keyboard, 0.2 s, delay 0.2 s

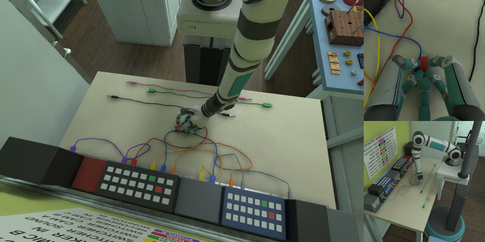R -42 717 299, -67 73 -12, 48 55 69, 21, tips 0 -28 146, 27 -9 147, 4 6 144, 12 -17 93, -8 -3 144. Base. Camera 735, -6 91 41, 100 7 0

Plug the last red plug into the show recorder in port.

> a20 r19 s4 k1 q4 j2 x3
